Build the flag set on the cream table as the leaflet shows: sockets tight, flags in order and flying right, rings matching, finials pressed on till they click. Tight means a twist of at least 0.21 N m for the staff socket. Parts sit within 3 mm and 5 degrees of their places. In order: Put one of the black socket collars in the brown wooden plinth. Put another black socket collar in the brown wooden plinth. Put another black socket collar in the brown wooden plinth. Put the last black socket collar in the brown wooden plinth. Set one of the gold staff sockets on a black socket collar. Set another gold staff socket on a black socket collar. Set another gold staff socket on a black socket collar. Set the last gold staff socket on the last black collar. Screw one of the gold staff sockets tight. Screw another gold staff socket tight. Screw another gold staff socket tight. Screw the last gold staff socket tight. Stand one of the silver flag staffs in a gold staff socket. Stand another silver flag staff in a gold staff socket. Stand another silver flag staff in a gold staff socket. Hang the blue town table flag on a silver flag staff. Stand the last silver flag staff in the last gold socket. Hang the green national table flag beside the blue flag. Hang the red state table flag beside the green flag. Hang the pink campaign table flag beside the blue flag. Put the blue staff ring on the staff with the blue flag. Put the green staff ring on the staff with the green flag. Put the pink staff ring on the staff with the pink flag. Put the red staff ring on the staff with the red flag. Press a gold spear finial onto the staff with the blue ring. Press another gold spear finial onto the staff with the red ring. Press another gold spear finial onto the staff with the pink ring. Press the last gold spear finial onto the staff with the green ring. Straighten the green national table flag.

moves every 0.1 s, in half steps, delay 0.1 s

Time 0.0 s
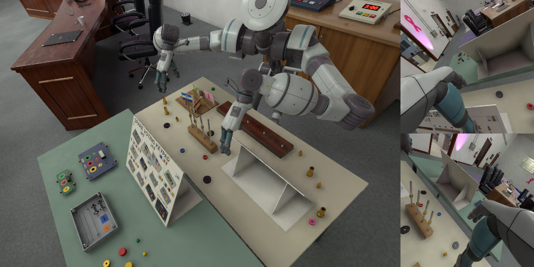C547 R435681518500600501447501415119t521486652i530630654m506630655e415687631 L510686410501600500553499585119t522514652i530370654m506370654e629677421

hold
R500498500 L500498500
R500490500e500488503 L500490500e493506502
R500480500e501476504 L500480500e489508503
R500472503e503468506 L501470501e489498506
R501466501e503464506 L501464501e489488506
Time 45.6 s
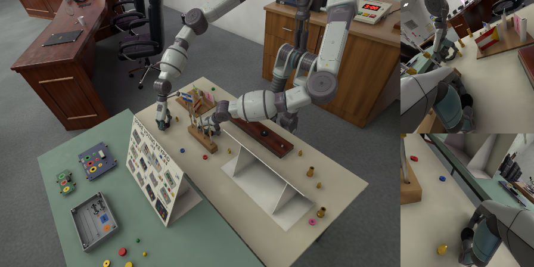C547 R412755510502600505460506408019t524529633i526583634m509555591e477642610 L482756483504600497592495460020t524471633i525415635m508446589e607665450

Rm500500496 Lm501500496
Rt500502499m500500496 Lm500500496
Rm500500496 Lm500500496
Rt501503499i501495499m500500496 Lt500498499i501504499m500499497
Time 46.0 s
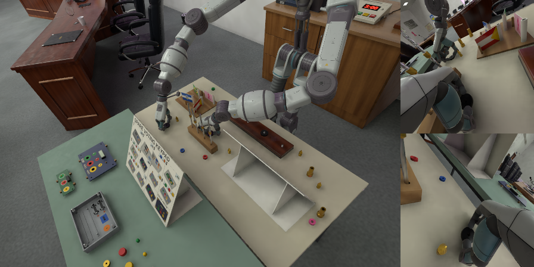C547 R412755509502600505460506408018t524530633i526584635m509554585e477642610 L482756483505600497592495460020t524471633i525415635m509446584e607665450

R500496500t500506498i501492498 L500498500m500499499
R500490500t501507497i502491497m500501498 L500492500m500500502
R499480499t501509497i502490497m500501498 L501482499
R501466501t501510496i502489496 L507472496t500496499i501506499m500500501
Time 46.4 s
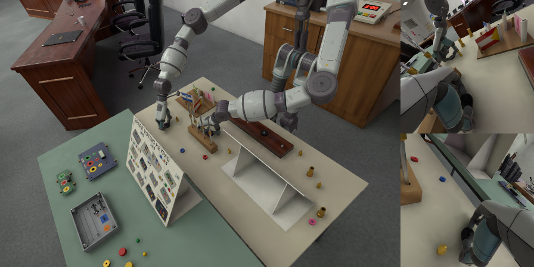C547 R412754509502600505460506408018t525530634i526583635m509555582e476642611 L482755483505600497592494461020t525470633i526415635m509445584e607665449

R518444507500498500500t500511496m500500498 L528468485500496500500m500499497
R541430512i501489496e474430556 L553468474500492500500
R568432519500496500500e474422567 L579468462503488500500i501506498m500500497e583476458
R591444524500494500500e481432571 L594470455501486501500t500494498i501507497m500500497e600474455
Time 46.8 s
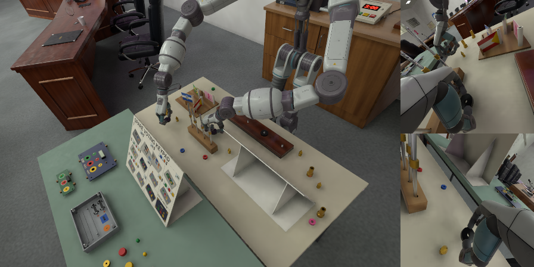C547 R417742511501600505461505408018t524530634i526583635m509555580e472632618 L489748479505600497593495464020t525470634i526415636m509445581e614662445

R605464530499494499500e488450572 L604476450501484501500t500493498i501508497e610476459
R608472530499494499500 L604480450503484500500t500492497i501509496e611476466
R608480530500494497500 L604480448503484500500t500491497i501510496e611470472
R611486527500494497500 L601480448501484501500t500490496i501511496e609466477
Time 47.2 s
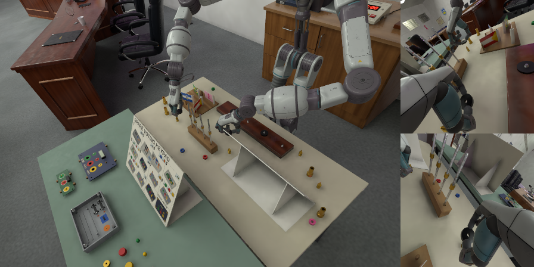C547 R439734516500600504465503406018t524530634i526583635m509555579e469620633 L511743469503600499597496475020t525470634i526415635m509445579e637657436

R613492524500494497500 L603482449500484500500e607462481
R615490517499494499500 L605484449500484500500t500489496i502512495e606458486
R613486504499492499500 L604482448501484501500
R615490497501492499500 L604484448503484500500
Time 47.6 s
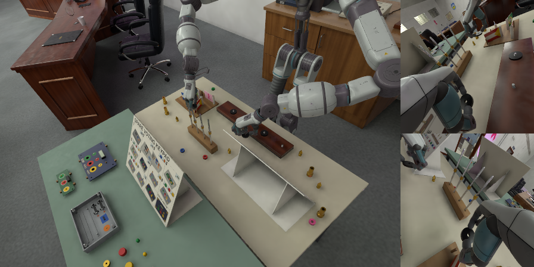C547 R463731521500600503469502405018t524530634i526583635m509555579e471621645 L533738458502600499599498487020t525470634i525415636m509445579e660649432

R612490488500492500500 L604488448501484499500
R611490480499494499500 L604488448500484500500
R608488469499494499500e501524473 L604490450500484500500t500490497i502511496
R607488462500492500500e499522458 L603492449501484501500t500494497i502508497m500499499
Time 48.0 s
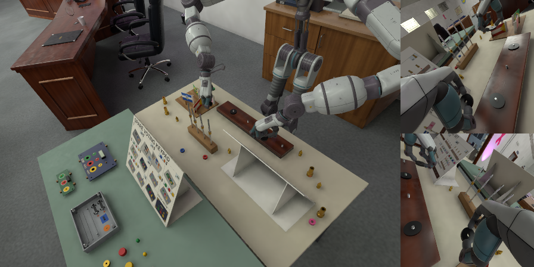C547 R487728518500600502474502403018t524530634i526583635m509555579e472626646 L555735447501600500600499499020t525470634i525415636m509445579e682637432

R603488452500492500500e501524445 L595496451501484501500t499495498i501507498
R600490446499494499500e503528436 L586502455500486500500
R597492441499494499500e503530428 L562510471500490500500
R595496439499492499500e506534422 L537516482
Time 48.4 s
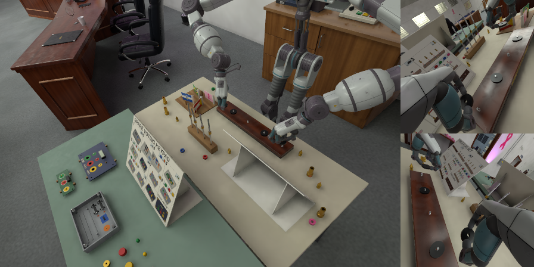C547 R508725508500600501479501402018t524530634i526583635m509555579e472632636 L574735437500600500599500510020t524470634i525415636m509444578e698624434

R595504439500492500500e513538418 L515512493500498500500
R592510439499494501500e519540418
R580528447497496500500e522544426
R566548461497496500500e526550442
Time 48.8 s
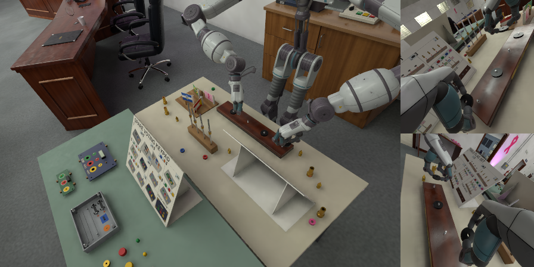C547 R528727495500600501484501401018t524530634i526583635m509555579e475639618 L577736436500600500599500512020t524470634i525415636m509444578e701622435

R539546477
R515534490
R501522499
hold
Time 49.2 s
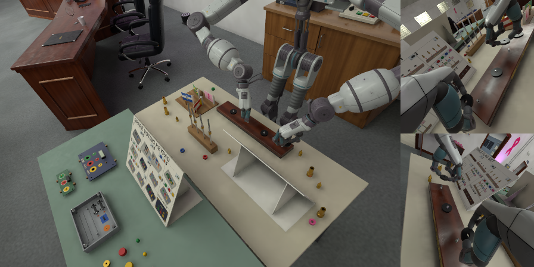C547 R535736490500600500485500401018t524530634i526583635m509555579e479647610 L577736436500600500599500512020t524470634i525415636m509444578e701622435

R499498499
hold
R501502501 L500502500
R503506503501500496500 L499508507500500497500
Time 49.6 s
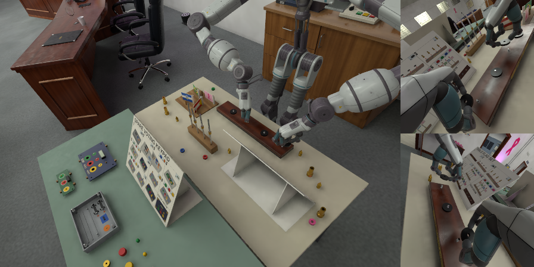C547 R535736490500600500485500401018t524530634i526583635m509555579e479648610 L577736436500600500599500512020t524470634i525415636m509444578e701622435

R507512504504500490500 L496514516
R511520505505500486500 L493524524500500494500
R516526507505500483500 L493530527500500492500
R510526504504500484500 L495528520
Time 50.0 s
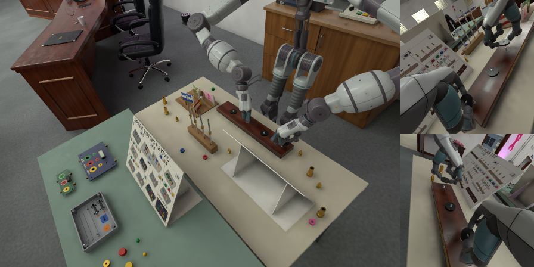C547 R537739491507600503485504401018t524530634i526583635m509555579e480649610 L577740439503600500599497512020t524470634i525415636m509444578e699625435

R503520500501500490500 L494518509
R500514497 L493512499
R499512496 L494512497
R497510497e500498492 L497512497
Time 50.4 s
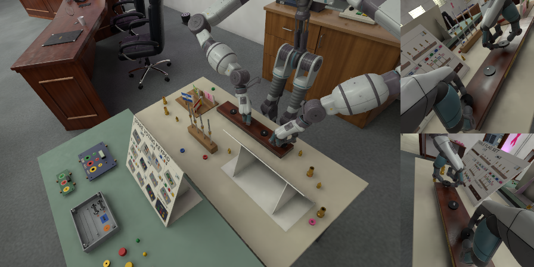C547 R539743491513599504486506401018t524530634i526583635m509555579e480650610 L575744441505600500599495512020t524470634i525415636m509444578e696629435

R497512500e500498494 L500510500
Re500502497
hold
hold
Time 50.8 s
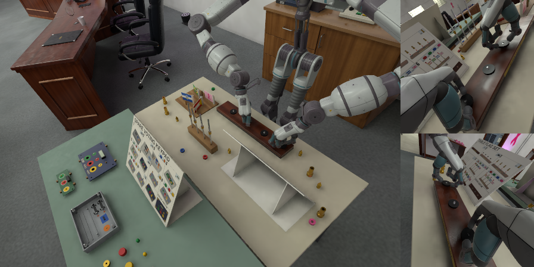C547 R538745491513599504485506401018t524530634i526583635m509555579e480650610 L575746441505600500599495512020t524470634i525415636m509444578e696631435

hold
Li502508497m500500501
Li501507497
hold
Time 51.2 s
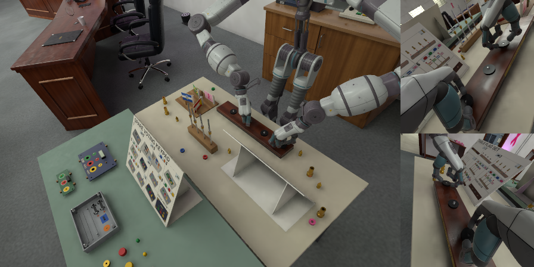C547 R538744491513599504485506401018t524530634i526583635m509555579e480650609 L575746441505600500599495512020t524470634i526415636m509444578e696631435

R501500501
hold
Rt502511495m500501499
hold
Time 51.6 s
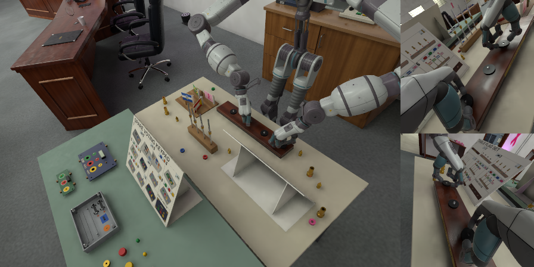C547 R538744491513599504485506401018t524530634i526583635m509555579e480650610 L575746441505600500599495512020t524470634i525415636m509444579e696631435

hold
R501506501 L500506500
R501512501 L500510500
R501514501 L500514500
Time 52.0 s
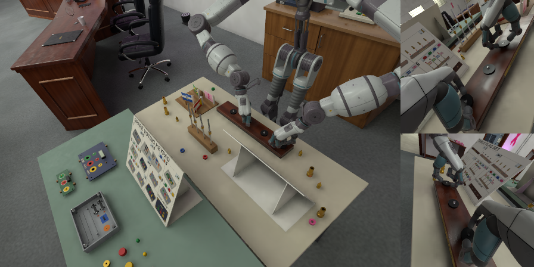C547 R538745491513599504485506401019t525531634i525584636m509556579e480650610 L575747441505600500599495512020t524470634i525415636m509444579e696631435

R500512500 L499512499
R500508500
Li502508497
Lt500493498i502509496
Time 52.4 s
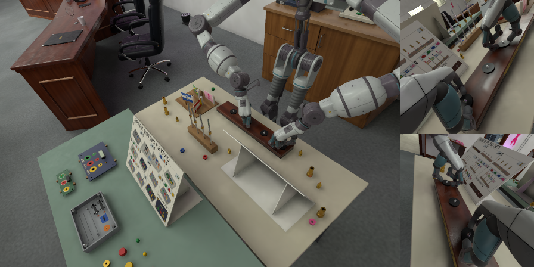C547 R538747491513599504486506401019t525531634i525584636m509556579e481652610 L575748441505600500599495512021t524470633i525415636m509444579e695632435

Lt500492498i502510496
Rt500508497i501491497 Lt500494498i501508497
Rt500503499i500497499 Lt500498499i500503499
Rt500499500i500501500 L500506500500500500500t500501500i500499500
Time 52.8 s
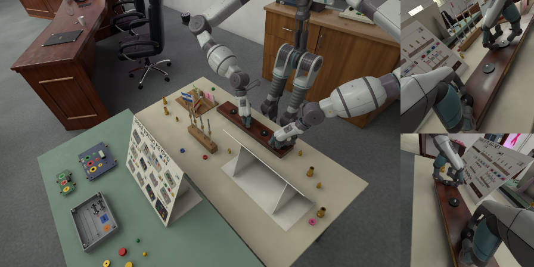C547 R538747491513599504486506401019t524531634i525584636m509556579e481652610 L575748441505600500599495512021t524470633i526415636m509444579e695632435

R500502500
Rt501498500i500501500 Lt500502500i500499500
Rt500498500i500501500 Li500498500
Rt500497500i499503500 Lt500504500i499496501
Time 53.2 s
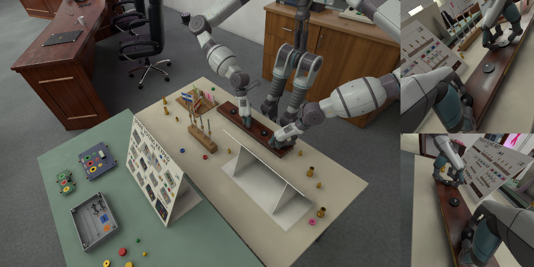C547 R539747491513599504486506401021t525529634i525585636m509556579e481652610 L575748441505600500599495512022t524472633i526415635m509444579e695632435

Rt500494500i499508499m500499504 Lt499507503i499490502m500501504
Rt499494503i498510501m500498509 Lt499507504i498489503m500502508
Rt499497501i499507501m500498509 Lt500502502i498489503m500502509
Ri500502501m500500507 Lt500499499i498491503m500500507
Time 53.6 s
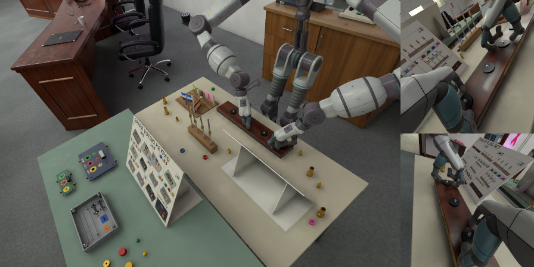C547 R538747492513599504485506401030t524523635i524593636m509554585e481652610 L575748441505600500599495512031t523479636i525409635m509446585e695632435

Ri500500501m500500505 Lm500500506
R499500499m500500504 L499504499i498493503
R499492499 L499496499
R499480501 L499484499
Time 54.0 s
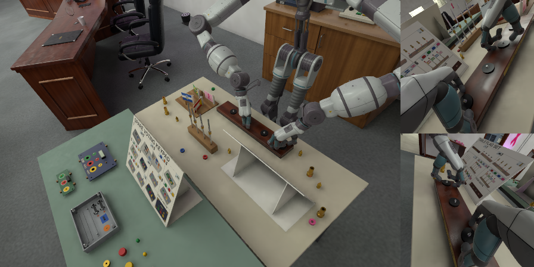C547 R538747492513599504485506401030t524523635i524594637m509554592e481652610 L575747441505600500599495512031t524478635i524405636m509446592e695632435

R493470510500500503500 L499466499500500500500
R486466523500500506500 L501452499500500503500i500503499
R471470544497498509500i500499500 L504460501500500506500i501506498
R460474561497498511500e483474567 L503478503502500507500
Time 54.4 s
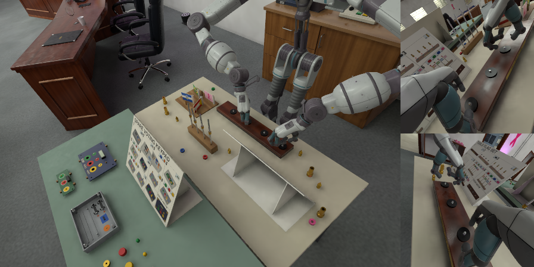C547 R536740495510599503485505401030t524523635i524594637m509554592e479649613 L575740441503600500599497512033t524477635i523402638m509446592e697628435

R459484566496500513500e487476571
R463490559497500511500 L497498500500500503500
R472498543499500507500 L499502499
R482500524499500504500
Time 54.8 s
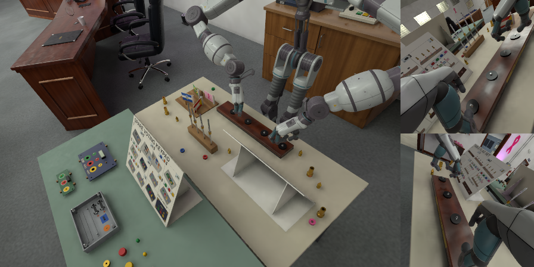C547 R527737508502600501486501401030t524523635i524593637m509554592e476644627 L575738441500600500599500512031t523477635i524406637m509446592e699626435

R493500510
R497500503
R500500500501500501500
hold
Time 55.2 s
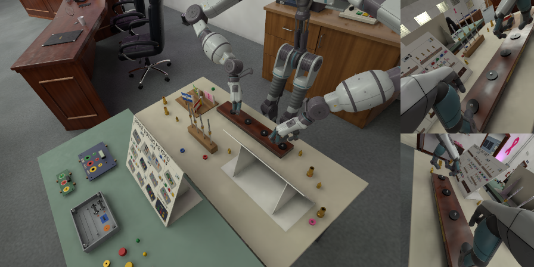C547 R525737510500600500486500401030t524523635i524593637m509554592e476644632 L575738441500600500599500512031t523477635i524406637m509446592e699626435

hold
hold
Lt501502504i500496506m499500505
Lt502512513i502485515m498496525
Lt502524517i506473516m498469551
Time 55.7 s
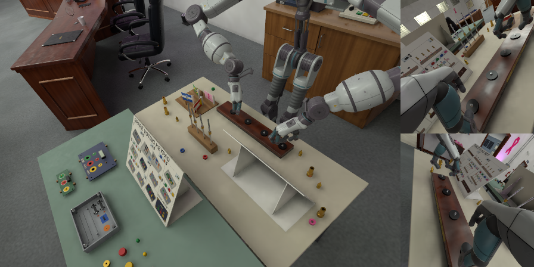C547 R525737510500600500486500401030t524523635i524593637m509554592e476644631 L575738441500600500599500512034t524479638i524403641m508446597e699626435

Lt497531511i508473509m501441551
Lt498522504i507486503m502433531
Lt497511499m502462509
Li502497499m501480500
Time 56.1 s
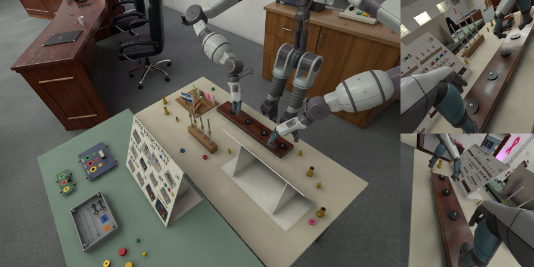C547 R525737510500600500486500401030t524523635i524593637m509554592e476644631 L575738441500600500599500512114t523512652i532373655m509382655e699626435

Lt499501500i501497499
Lm500494500
hold
hold
Rt501497504i500504506m500500505
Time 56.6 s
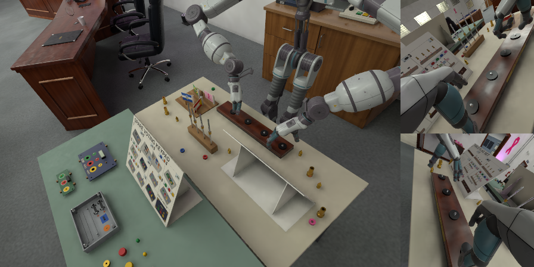C547 R525737510500600500486500401030t524523635i524593637m509554592e476644631 L575738441500600500599500512119t522514652i534370654m509369654e699626435

Rt501488514i502516515m499505525
Rt500475518i504527516m498531551
Rt498469511i508525509m500559551
Ri507517501m502567531
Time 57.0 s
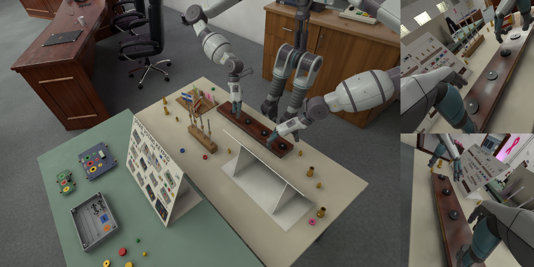C547 R525737510500600500486500401071t524503652i527618654m506571636e476644631 L575738441500600500599500512119t522514652i534370654m509369655e699626435

Rt498491499i505507499m502538509
Rt499496499i502503499m501520500
hold
hold
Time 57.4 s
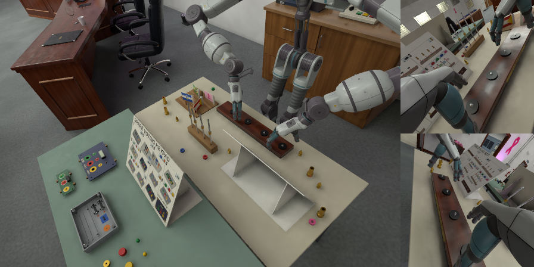C547 R525737510500600500486500401119t522487652i533629654m509627654e476644631 L575738441500600500599500512119t522514652i534370654m509369655e699626435

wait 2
R499500501t500503501i500499501m500499501 L500498500t500496501i500502501m500501500
R493490502t500509501i500492501m500495500 L501488499t500492501i500506501m500504500
R482476505t500512501i500488501m500492500 L504476493t499489501i500510501m500507500
R453466511t500512500i500488500m500490500 L514464474500504500500t499489500i500510500m500510500
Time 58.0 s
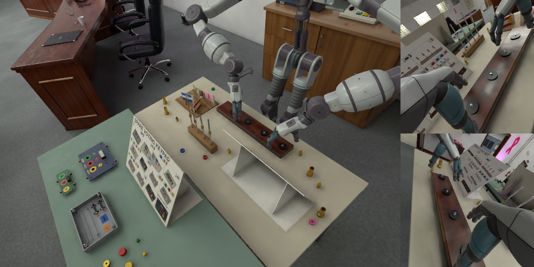C547 R525736510500600500486500401116t522490653i533626654m509628655e476643632 L575738441500600500599500512116t522509653i534374655m509371654e700625435

R427466518t499510500i501490500m500490500e482444536 L526458453500508500500t500490500m500510500
R407472524t499510500i500490500m500489500e482438541 L534462433500512500500t500490500i500506499m500511500
R399478524t500510500i500490500m500489500e485440541 L541472420501514499500t500490500i500507499m500510500
R394486526t500511500i500490500m500489500e489446537 L544484412501514499500t500489500i500509500m500511500
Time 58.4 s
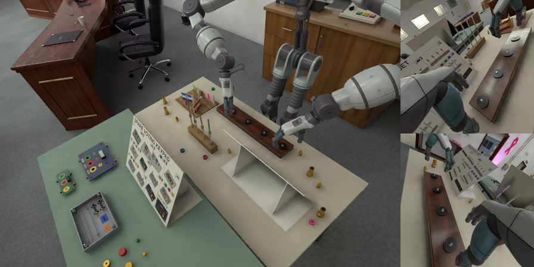C547 R511729513499600500486500401087t521505653i534611655m509615654e473633638 L580729432500600500600500506090t522495653i533385655m509384654e703616435

R393486524t500511500i500490500m500490500e491446533 L544490409500514500500t500489500i500510500m500511500
R391490526t500510500i500489500m500490500e493448527 L547496409500516500500t500490500i500511500m500511500
R391494526t500509500i500489500m500490500e495450520 L548500410500516500500t500491500i500511500m500510500
R389494526t500509500i500489500m500489500e493450513 L543506416500514500500t500492500i500510500m500510500
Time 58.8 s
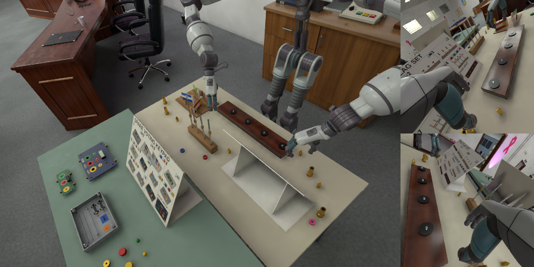C547 R488727518500600500486500401060t521519653i533597655m509601654e471622645 L590727413500600500600500495063t521482653i533398655m509398655e706611436

R390496527t500509500i500490500m500489500 L537514427500512500500t500492500i500510500m500511500
R390498527t500509500i500495500m500489500 L525520449500510500500t500491500i500511500m500511500
R387496527t500507500i500495500m500495500 L512520470t500495500i500506500m500506500
R387496527t500503500m500495500 L505516489t500497499m500502499
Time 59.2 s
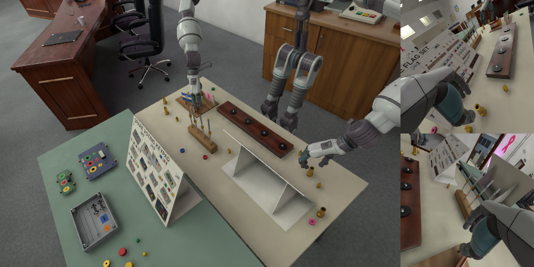C547 R465726524500600500486500401036t521530653i533585655m509587654e470612647 L598729398500600501599500486039t521472653i533412655m509412655e705613436

R390498527501500499500t500499500i500499500m500499500 Lt500501500i500501500m500501500
R391498526t500505499i500497499m500496499 Lt500498500i500504500m500504500
R391502526t500502500i500499500m500499500 Lt500497500
R390506527t500504499i500498499m500498499 Lt500496499m500502499
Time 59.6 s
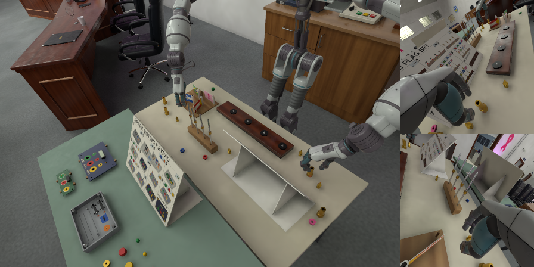C547 R441726529500600500485500401029t521533653i533582654m509582654e469609646 L598731396500600500599500486033t521469653i533416655m509416654e704614435

R389506526t500499500i500501500m500501500e506546494 Lt500501500m500501500
R393508524499500501500e504542484 Lt500501500
R404512521e504542476 Lt500495499i500503499m500503499
R428518517e504536476 Lt501488497i499506498m500505498
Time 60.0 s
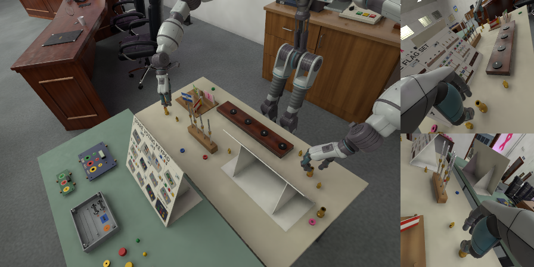C547 R418727535501600500485500401026t521535653i533581654m509582654e470619645 L598731397500600500599500486028t521467653i533418655m509418654e704614435

R456516511 Lt500502501i500499500m500499501
R482512505 Lt500504502
R493504502
Lm500499500
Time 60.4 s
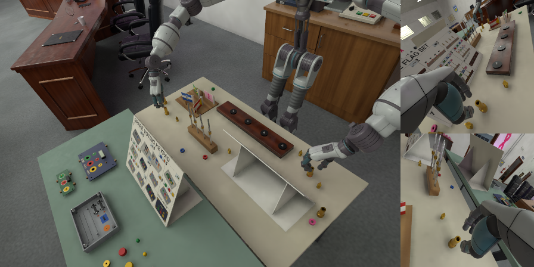C547 R407730538501600500485500401027t521534653i533581654m509582654e471625641 L598731396500600500599500486025t522465653i533420654m509419654e704614435

hold
hold
hold
hold
R500500500
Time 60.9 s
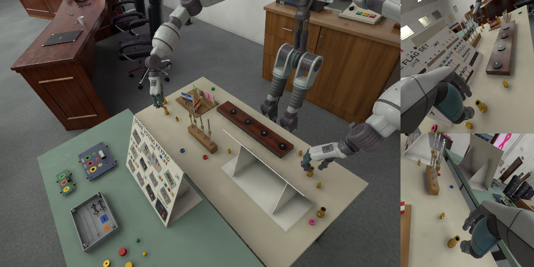C547 R407730538500600500485500401027t521534653i533581654m509582654e471625641 L598731396500600500599500486027t522466654i533419654m509418654e704614435

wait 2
R506508500 L500508508
R511518500 L500516517
R517530500 L500528523500502500500
R517536500 L500534523
R511544500 L500544517
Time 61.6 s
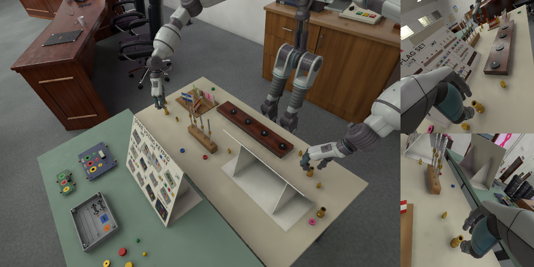C547 R409734538500600500485500401027t521534653i533581654m509582654e471627641 L598734399500600500599500485027t522466654i533418654m509418654e704615436

R504548501e507530484 L499548507
R500542500e505524483 L500542500
R499528499e504518487 L500530497499500499500
R500516500500500500500e503512494 L500516500
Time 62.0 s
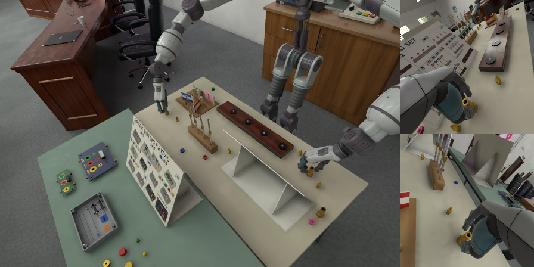C547 R410743538500600500485500401027t521534653i533581654m509582654e473632639 L598744401500600500599500485027t522466654i533418654m509418654e702620435

Re500504500
hold
Rt500500501 Lt500497500i500501500m500502500
Rt500504500i500496500m500496500 Lt500494500i500504500m500505500
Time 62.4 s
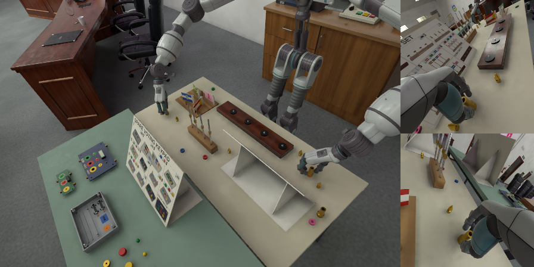C547 R410745538500600500485500401027t521534653i533581654m509582654e473634638 L598746402501600500599499485027t522466654i533418654m509418654e701621435

R500500500 Lt500494500m500505500
Rt500505500i500496500m500496500 Lt500495500i500504500m500505500
Rt500504500i500496500m500496500 Lt500501500i500504500m500505500
Rt500501500i500496500m500496500 L500500500i500504500m500505500
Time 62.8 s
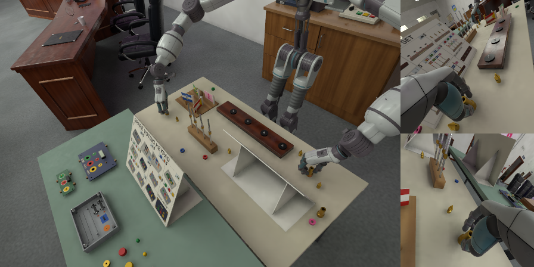C547 R410745538500600500485500401019t521538653i533577654m509578654e473634638 L598746401501600500599499485017t522460654i533423654m509424655e701621435

Rt500498500i500496500m500496500 Li500504500m500505500
Ri500496500m500496500 Li500504500m500500499
Ri500496500m501496500 Li500505500
Ri500496500m501496500 Li500505500
